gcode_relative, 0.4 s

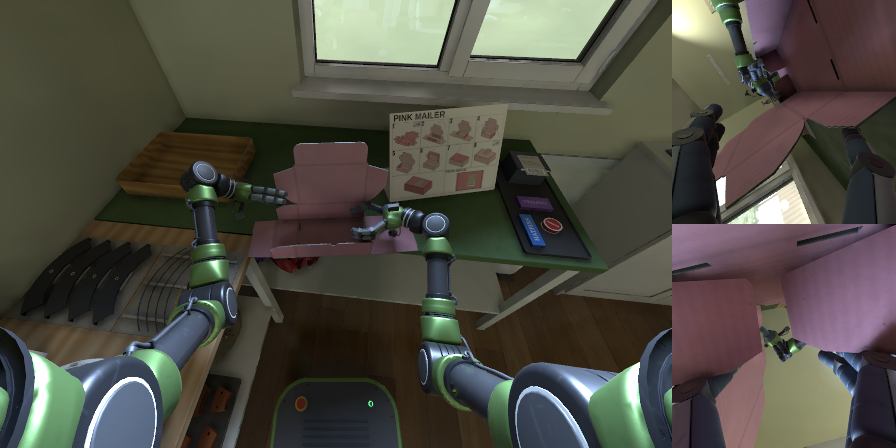R 591 -59 78, -3 98 -18, -100 -1 8, 77, tips 0 -48 145, 12 46 147, -12 46 147. L 644 170 111, -6 -96 -27, 55 20 -81, 126, tips 0 75 145, 12 -74 147, -12 -74 147. Base. Head 0 52. Camera 106 1 687, 61 0 -79, 0 -100 0

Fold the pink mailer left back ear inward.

T1 G91 G1 X0.0 Y0.0 Z0.0 A0.0 B0.0 C0.0 S77.3
T2 G91 G1 X-44.0 Y-7.2 Z2.0 A-1.0 B-0.5 C-0.5 S126.1
